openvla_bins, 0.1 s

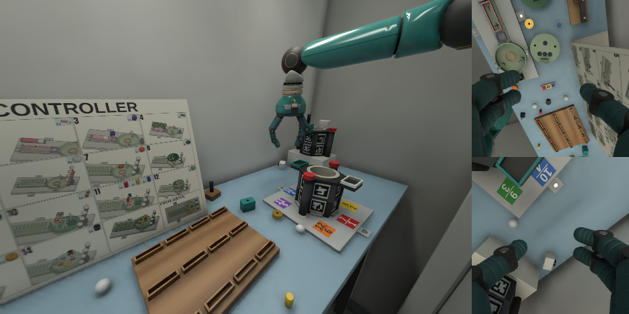R 173 -51 530, 4 91 40, -99 -2 13, 49, tips 0 -33 146, 12 32 147, -12 32 147. L -380 -17 43, 0 94 34, -28 -33 90, 62, tips 0 40 145, 12 -39 146, -12 -39 146. Base. Head -46 20. Camera 291, 0 -94 -34

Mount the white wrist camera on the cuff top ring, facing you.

126 131 136 129 95 108 98 128 128 128 128 128 128 128 128 128 128 128 128 128 128 128 127 128 128 128 128 128 128 128 128 128 128 128 128 128 128
